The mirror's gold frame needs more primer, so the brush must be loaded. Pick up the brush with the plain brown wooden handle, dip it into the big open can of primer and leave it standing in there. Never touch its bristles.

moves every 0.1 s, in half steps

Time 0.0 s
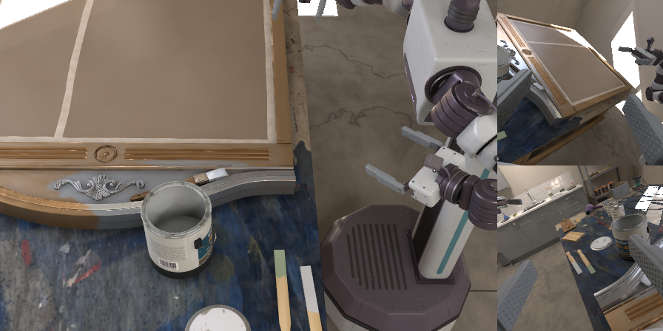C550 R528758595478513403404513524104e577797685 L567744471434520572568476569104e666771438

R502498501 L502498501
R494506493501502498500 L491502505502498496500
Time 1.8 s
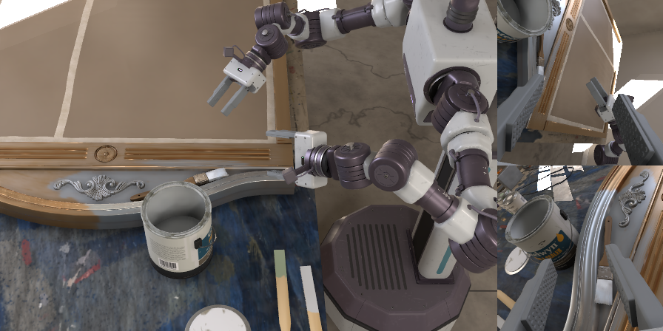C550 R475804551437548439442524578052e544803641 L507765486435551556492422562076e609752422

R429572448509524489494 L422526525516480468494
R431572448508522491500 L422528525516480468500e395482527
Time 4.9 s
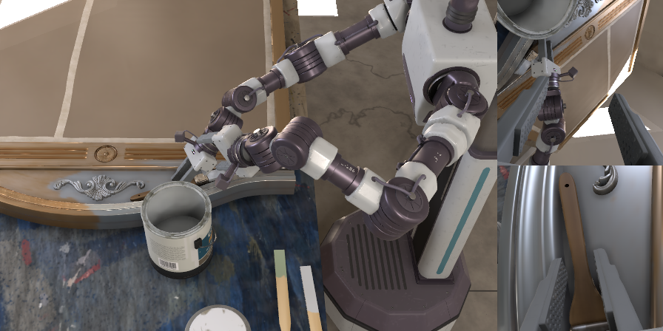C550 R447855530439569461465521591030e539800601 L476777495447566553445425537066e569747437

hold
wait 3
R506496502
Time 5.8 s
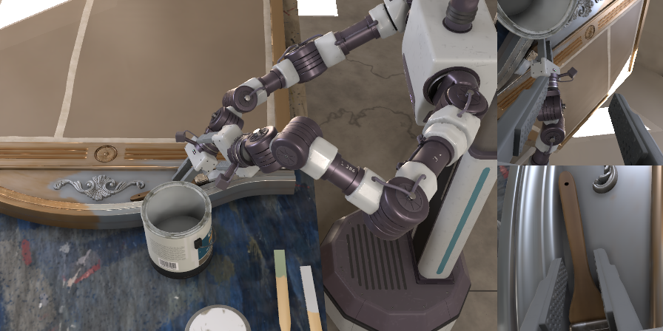C550 R448855530439569461465521591030e540800601 L476777495447566553445425537066e569747437

R500504500500500500470
hold
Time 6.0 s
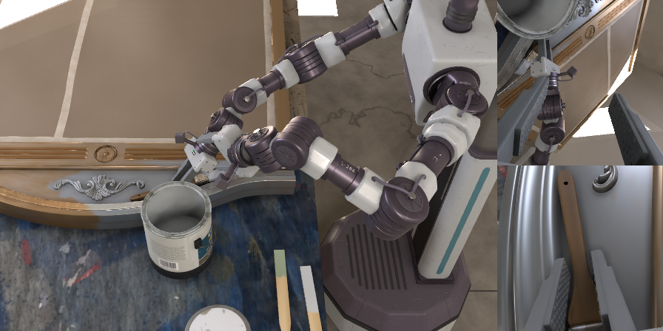C550 R447856530439569461465520591021e540800601 L476777495447566553445425537066e569747437

hold
R504496502
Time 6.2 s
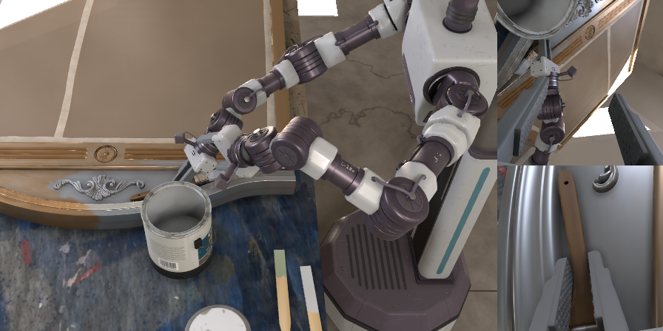C550 R447856530439569461465520591019e540799600 L476777495447566553445425537066e569747437

hold
hold
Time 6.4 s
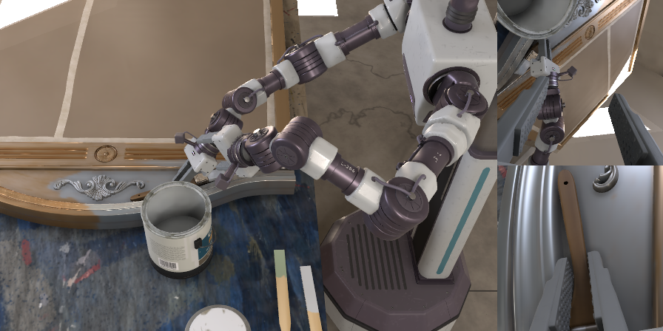C550 R447856530439569461465520591018e540799600 L476777495447566553445425537066e569747437

R504494502
R502478505
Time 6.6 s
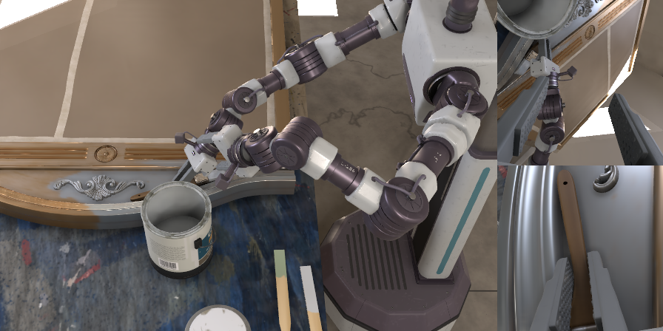C550 R448856530439569461465520591018e540799600 L476777495447566553445425537066e569747437

R500456511
R498434514501498503500e490486518
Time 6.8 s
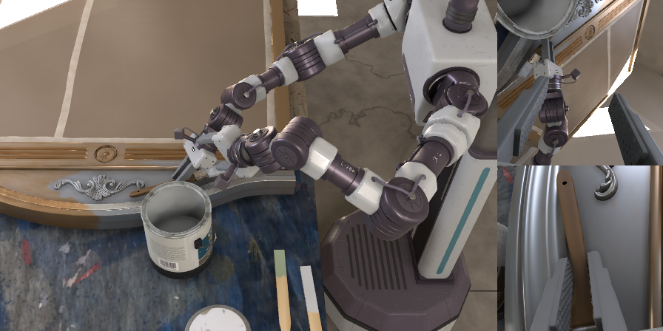C550 R447852530439569461465520591018e539799602 L476777495447566553445425537066e569747437

R500420515502494505500e489484521
R503406512507488509500
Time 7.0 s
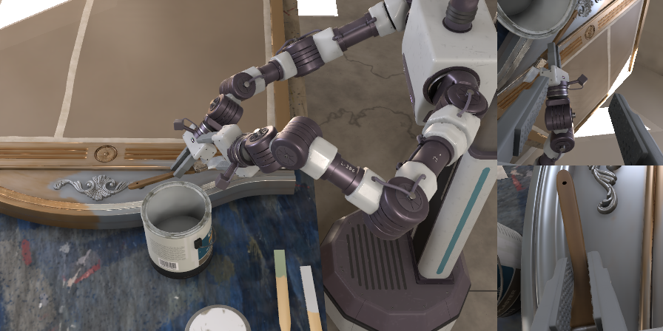C550 R447843532438568461462518591018e538798605 L476777495447566553445425537066e569747437

R507398514510484513500
R513402510513480516500
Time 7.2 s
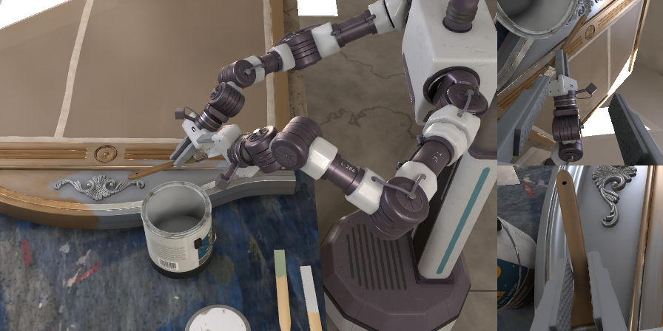C550 R447835533438567460458514590018e536795608 L476777495447566553445425537066e569747436

R518412508515476520500
R523428503517472522500
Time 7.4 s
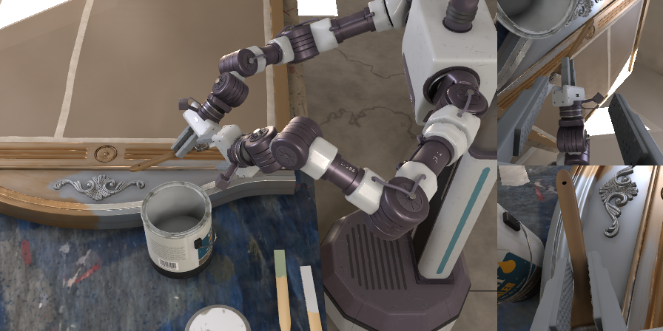C550 R449824534436564458448504585018e535793612 L476777495447566553445425537066e569747436

R523440501517472522500
R522450501515472522500
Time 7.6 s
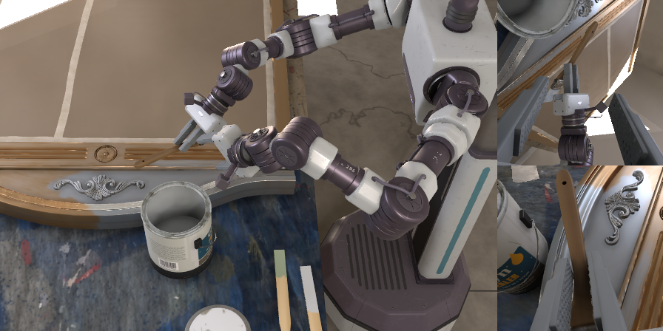C550 R451819533435562455440495580018e534791615 L476777495447566553445425537066e569747436

R522452499515474522500
R522456501517474522500
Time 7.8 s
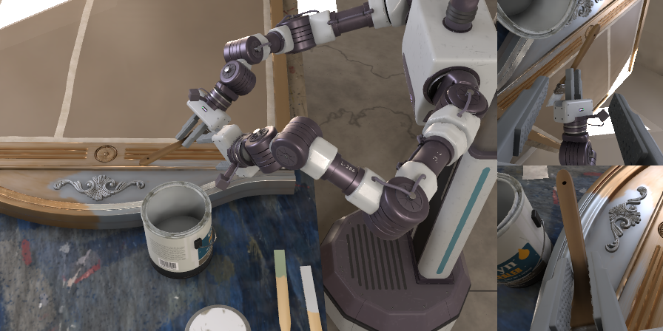C550 R453814533435559453434486574018e533789618 L476777495447566553445425537066e569747436

R522460501517474522500 L501498503
R519464502515472522500e496488520 L494504508502498496500
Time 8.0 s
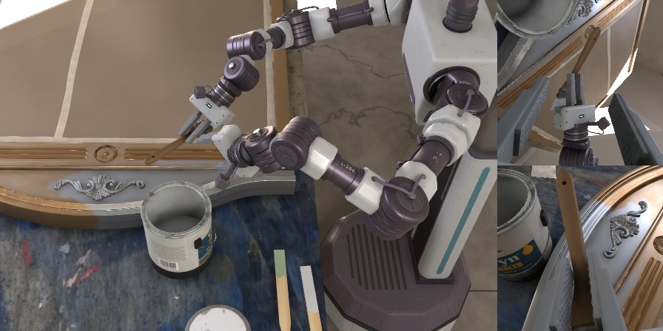C550 R455811533435557450429477566018e533788621 L475777495447566553445425536066e569747437

R517464501515472522500 L487512516503496493500
R514468502515474522500 L477520523505494489500
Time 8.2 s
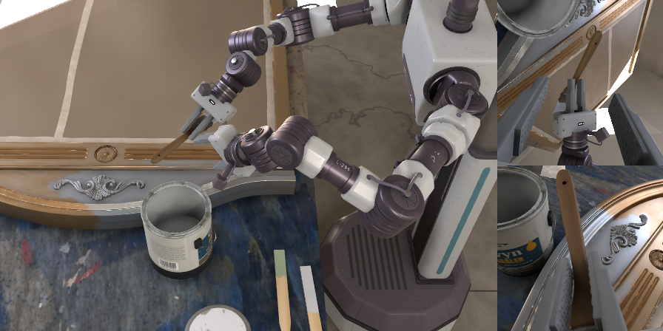C550 R457807533436555447425468558018e533787624 L474778497448567553441427535066e567747438

R515466500517474522500 L473524528505494489500
R516470503517474522500 L468532530506492487500
